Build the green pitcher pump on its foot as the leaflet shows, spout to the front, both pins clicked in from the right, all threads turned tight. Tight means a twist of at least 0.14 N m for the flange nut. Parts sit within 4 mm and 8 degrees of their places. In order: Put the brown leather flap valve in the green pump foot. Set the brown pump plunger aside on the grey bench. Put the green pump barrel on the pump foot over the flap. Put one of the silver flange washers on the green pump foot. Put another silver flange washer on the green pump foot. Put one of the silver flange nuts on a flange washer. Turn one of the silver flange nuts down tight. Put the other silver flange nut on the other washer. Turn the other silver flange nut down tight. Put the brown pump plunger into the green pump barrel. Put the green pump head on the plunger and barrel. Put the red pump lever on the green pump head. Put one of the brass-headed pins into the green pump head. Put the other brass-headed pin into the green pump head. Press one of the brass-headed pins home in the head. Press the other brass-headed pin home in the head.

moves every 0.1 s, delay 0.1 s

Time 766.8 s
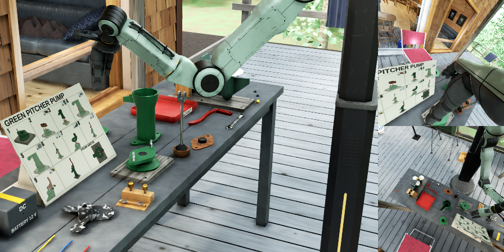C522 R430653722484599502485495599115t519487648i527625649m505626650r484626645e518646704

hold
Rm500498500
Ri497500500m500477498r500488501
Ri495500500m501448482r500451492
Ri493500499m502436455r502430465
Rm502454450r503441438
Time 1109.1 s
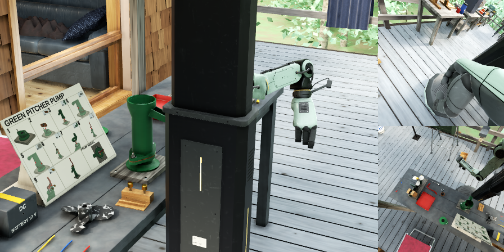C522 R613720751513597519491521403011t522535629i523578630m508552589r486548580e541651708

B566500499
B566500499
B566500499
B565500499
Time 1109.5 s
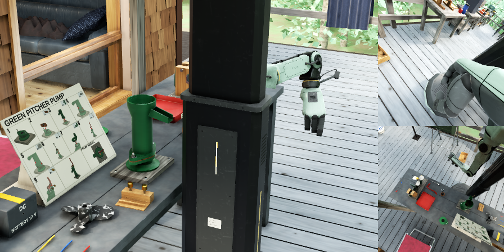C522 R625720778513597519490521403011t522535629i523578630m508552589r486548580e553651735

B566500499
B565500499
B564500500
B563500500
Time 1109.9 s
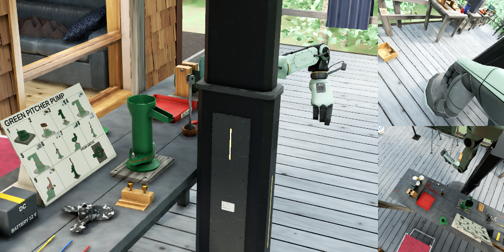C522 R638720804513597519490521403011t522535629i523578630m508552589r486548580e566651761

B562500499
B560500499
B558500499
B556500499
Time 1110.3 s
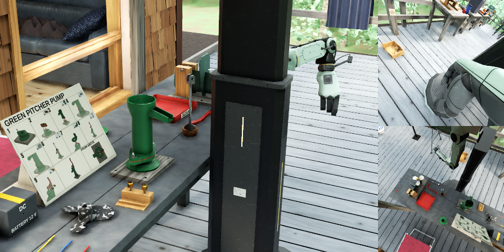C522 R650720829513597519490521403011t522535629i523578630m508552589r486548580e578651787

B555500499
B552500500
B549500500
B547500499
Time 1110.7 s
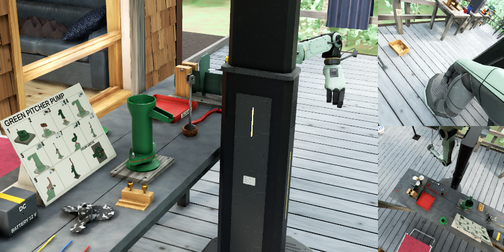C522 R660720851513597519490521403011t522535629i523578630m508552589r486548580e588651809

B545500499
B541500500
B538500500
B535500500
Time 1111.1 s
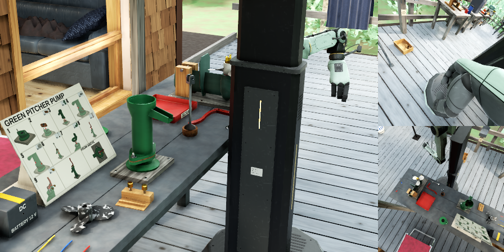C522 R668720868513597519490521403011t522535629i523578630m508552589r486548580e597651827

B532500499
B528500499
B525500500
B521500500
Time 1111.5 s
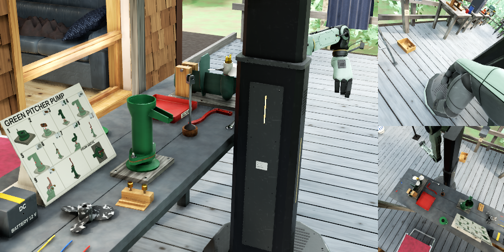C522 R674720881513597519489521403011t522535629i523578630m508552589r486548580e603651840

B518500500
B514500500
B510500500
B506500500
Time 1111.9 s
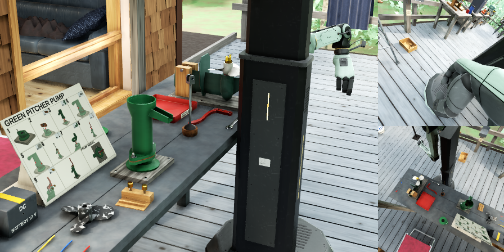C522 R678720887513597519489521403011t522535629i523578630m508552589r486548580e606651848

hold
hold
hold
hold
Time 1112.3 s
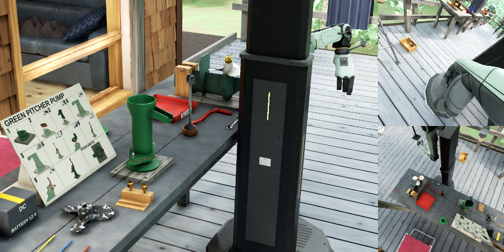C522 R678720888513597519489521403011t522535629i523578630m508552589r486548580e607651849

hold
hold
hold
hold
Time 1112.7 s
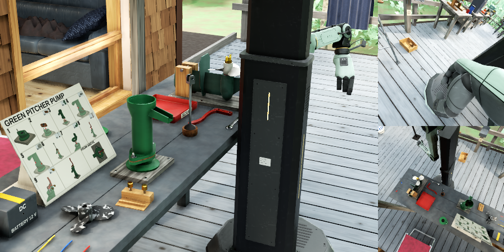C522 R678720888513597519489521403011t522535629i523578630m508552589r486548580e607651849

R497500504501494503500
R495501508503487506500
R494501510503485507500
R494501511503484507500
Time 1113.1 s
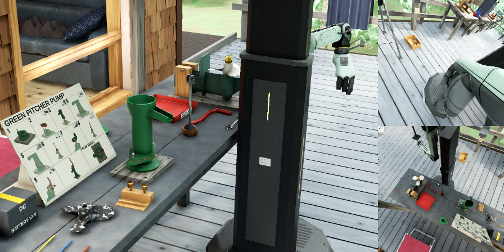C522 R676720890504597523501523403011t522535629i523578630m508552589r486548580e607651849

R494501511504484507500
R493501510504484508500
R492501511504483507500
R493501511504483507500
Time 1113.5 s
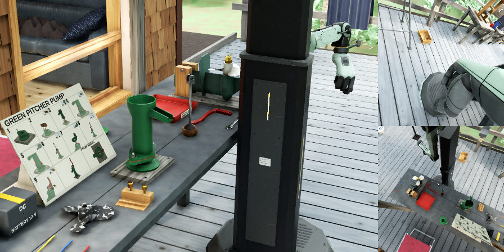C522 R672720895487596527522529407011t522535629i523578630m508552589r486548580e607651849

R493502511504484507500
R493502511504484506500
R492501511504484506500
R492501511504484506500
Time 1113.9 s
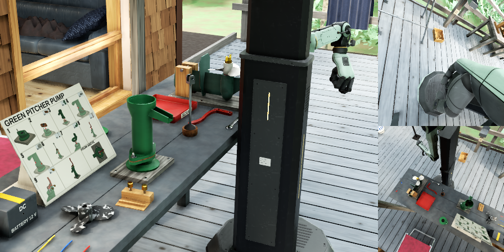C522 R667721901468591526544538418011t522535629i523578630m508552589r486548580e607651849

R492502512504483506500
R492502512504483506500
R491501512504484506500
R491501512504484506500
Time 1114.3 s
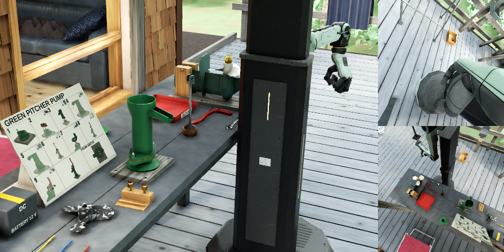C522 R663722905455587521557546432011t522535629i523578630m508552589r486548580e608651850

R491501512504483506500
R491501511504483505500
R490502512505484505500
R490502512505484506500
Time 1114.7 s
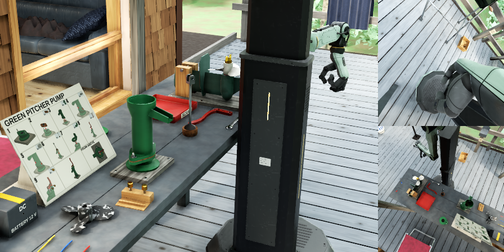C522 R659722910443581513568555452011t522535629i523578630m508552589r486548580e609651851

R490501512505483505500
R490501512505483505500
R489502512505484505500
R489502512505484504500
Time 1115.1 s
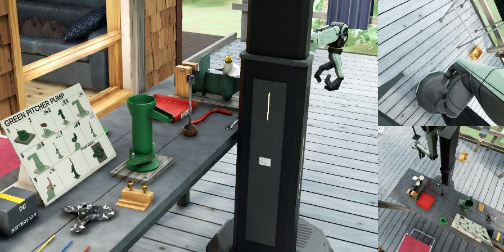C522 R653723916434575501573565478011t522535629i523578630m508552589r486548580e611651853

R488501511505483504500
R488501512505484505500
R488501512505484505500
R488501512506484504500
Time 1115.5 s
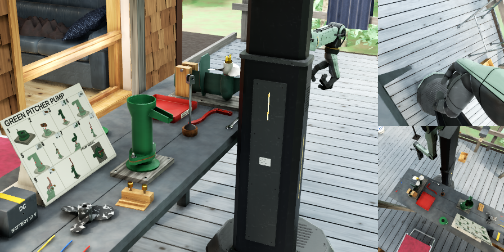C522 R648723920430571490572570499011t522535629i523578630m508552589r486548580e612651855

R488501511506484504500
R487502511506483504500
R487502512506483503500
R487501512506484503500
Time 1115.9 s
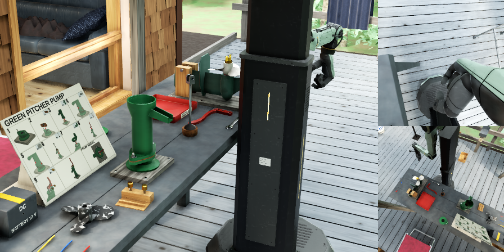C522 R642724925431568477564573523011t522535629i523578630m508552589r486548580e613650857

R486501511507484504500
R486501511507484504500
R485501511507484503500
R485501510507484503500
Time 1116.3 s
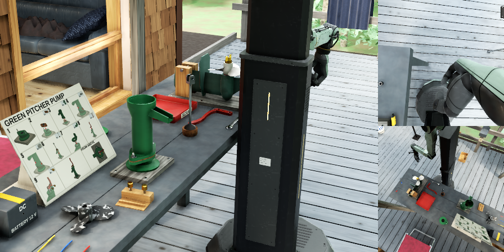C522 R636724929434568466551573546011t522535629i523578630m508552589r486548580e614650859

R485500510507484503500
R485500510507484503500
R485501510507484503500
R485501510507484503500
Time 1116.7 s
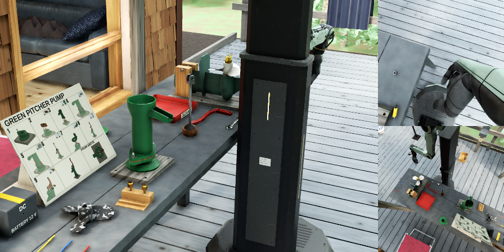C522 R629725933441569457534569564011t522535629i523578630m508552589r486548580e614650861

R484500510508484503500
R483501509508485503500
R484501509508485503500
R484500509508484503500
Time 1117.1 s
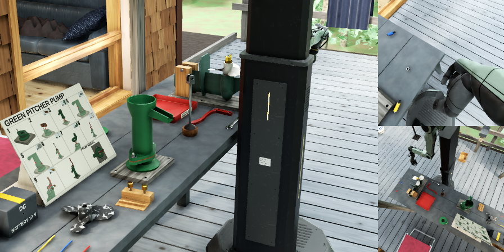C522 R622725937450572452513562578011t522535629i523578630m508552589r486548580e614649864

R483500509508484502500
R483501509509485502500
R483500508509485503500
R483500507509485502500
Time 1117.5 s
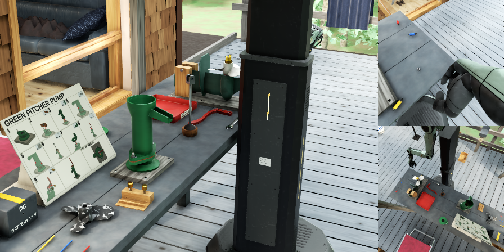C522 R615726941460576450490551585011t522535629i523578630m508552589r486548580e614649866

R482501507509485502500
R482501506509485502500
R482500507510485502500
R483500507510485502500
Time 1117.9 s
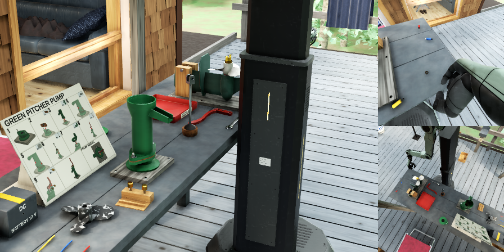C522 R607726944470582452468538586011t522535629i523578630m508552589r486548580e613649867

R483500506509486502500
R482500506510486502500
R481501505510485502500
R481501504510486502500
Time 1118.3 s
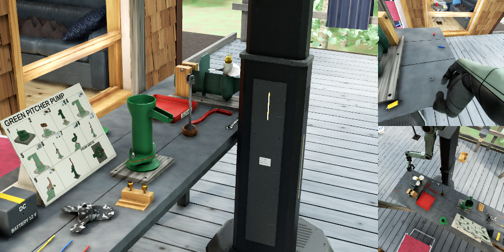C522 R598727948479589460444523580011t522535629i523578630m508552589r486548580e612649868

R482501505511486502500
R482501505511486502500
R482501504511486502500
R482502504511486502500
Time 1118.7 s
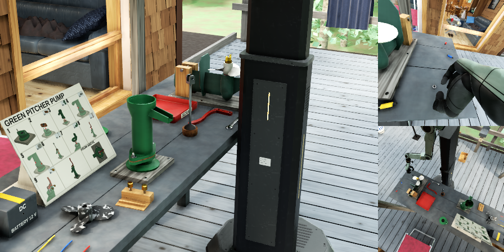C522 R591727950484594470429510570011t522535629i523578630m508552589r486548580e611649868

R484506503510488502500
R487511503508491501500
R493515501
R499517500501499501500
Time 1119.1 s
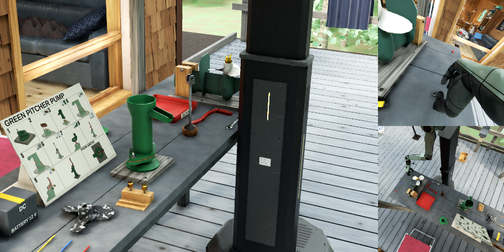C522 R585731952487597480418501558011t522535629i523578630m508552589r486548580e610649869

R501511500
hold
hold
hold
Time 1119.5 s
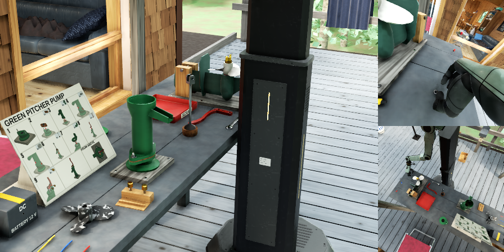C522 R585735952486597480418500557011t522535629i523578630m508552589r486548580e610648871

hold
hold
hold
R498506500500493500500
R496511500500487500500
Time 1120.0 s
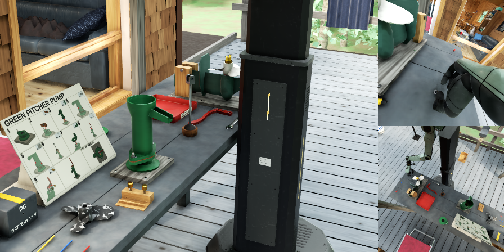C522 R585735951486597480417500556011t522535629i523578630m508552589r486548580e610648873

R496513500500488500500
R497514499500490499500
R498514497500494499500
R498512497
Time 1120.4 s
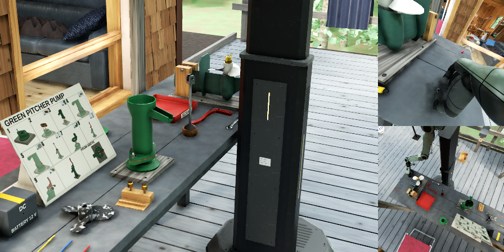C522 R584741951491597478409500541011t522535629i523578630m508552589r486548580e610645881

R499507498
hold
hold
hold
hold
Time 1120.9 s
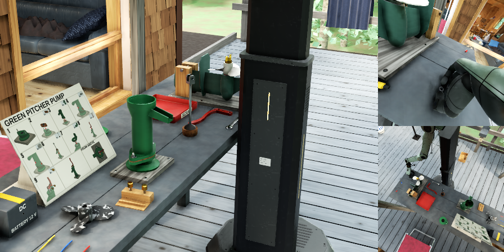C522 R583744950491597478409501541011t522535628i523578630m508552589r486548580e610645882

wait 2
Rt500503500i500497500
Rt500505500i500496500
Ri500496500
Ri501496500
Ri501496500
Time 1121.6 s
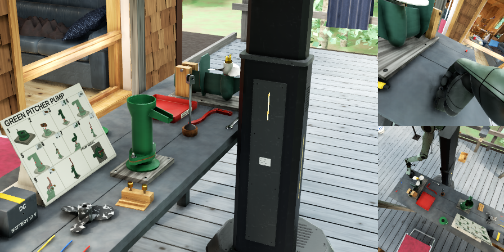C522 R583744950491597478409501541005t522539628i524575630m508552589r486548580e610645882

Ri501496500
Rt500501500i500496500
Rt500503500i500496500
Rt500503500i500496500
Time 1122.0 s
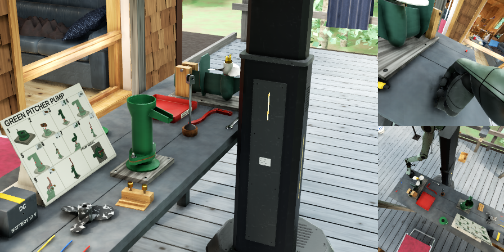C522 R583744950491597478409501541002t522540628i525570630m508552589r486548580e610645882

Rt500499500i500499500
Rt500501499i500498499m500500499r500500499
Rt500502498i500497498m500500496r500500496
Rt500504498
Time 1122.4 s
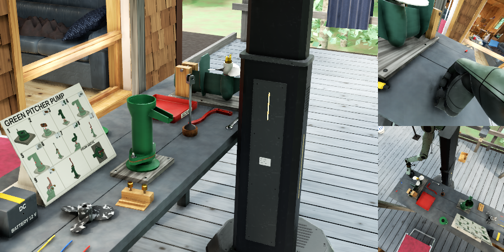C522 R583744950491597478409501541001t522541628i524569631m508552589r486548579e610645882

Rt500504499m500500496r500500496
Rm500500496r500500497
Ri501496498m500500496r500500497
Rm500500496r500501497
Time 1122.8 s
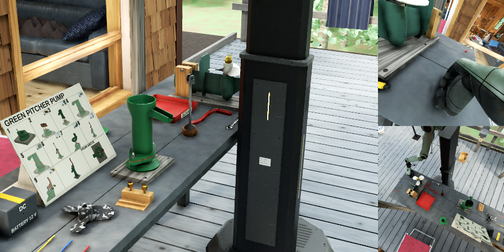C522 R583744950491597478409501541000t522541628i524569630m508552584r486548574e610645882

hold
Rm500501497r500501497
hold
hold
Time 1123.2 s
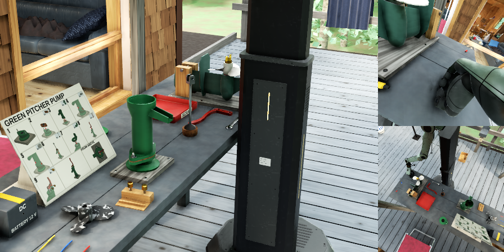C522 R583744950491597478409501541000t522542628i525569630m508553579r486549571e610645882

R500490500r500502499
R500480500
R499469500
R496461500499501499500
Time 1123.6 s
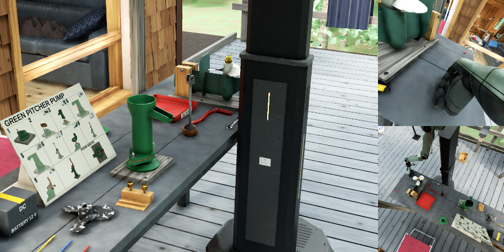C522 R583740950491597478409500541000t522541628i525569630m508553578r486551569e610646879

R492457502498504498500
R489455503498507497500
R488454503497508495500
R487453503496509495500
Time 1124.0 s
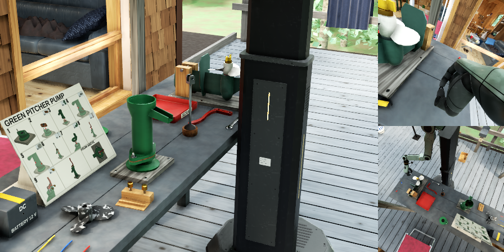C522 R580721951492597477411504546000t522541628i525568630m508553578r486551569e608649870

R487453504496511495500
R487454504496511494500
R487454504496512493500
R486453504496513493500
